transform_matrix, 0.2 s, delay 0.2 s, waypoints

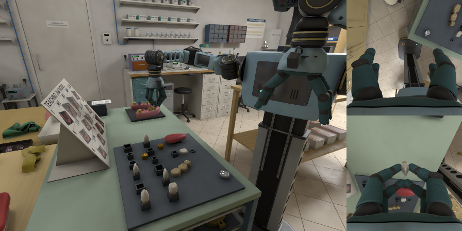R 342 -473 142, 0 1 -100, -97 24 0, 10, tips 18 -11 131, 19 15 131, -19 7 129, -19 -7 129. L 398 105 280, 0 0 -100, 0 -100 0, 112, tips 19 66 131, 19 -66 131, -19 -66 131, -19 66 131. Base. Camera 868 197 418, -64 -67 -37, -72 69 0
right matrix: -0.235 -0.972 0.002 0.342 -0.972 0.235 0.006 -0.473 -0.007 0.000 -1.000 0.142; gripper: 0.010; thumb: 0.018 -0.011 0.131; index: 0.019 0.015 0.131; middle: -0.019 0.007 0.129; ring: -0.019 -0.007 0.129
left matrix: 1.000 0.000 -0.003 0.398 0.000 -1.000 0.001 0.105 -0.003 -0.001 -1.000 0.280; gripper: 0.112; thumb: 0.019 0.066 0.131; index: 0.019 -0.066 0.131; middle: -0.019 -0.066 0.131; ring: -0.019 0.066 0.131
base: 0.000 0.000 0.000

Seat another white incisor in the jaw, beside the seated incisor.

right matrix: -0.177 -0.984 0.000 0.265 -0.984 0.177 0.002 -0.566 -0.002 0.000 -1.000 0.142; gripper: 0.000; thumb: 0.018 -0.004 0.128; index: 0.019 0.004 0.127; middle: -0.019 0.004 0.128; ring: -0.019 -0.005 0.128
left matrix: 1.000 0.000 0.000 0.398 0.000 -1.000 0.000 0.106 0.000 0.000 -1.000 0.280
base: 0.001 0.001 0.000
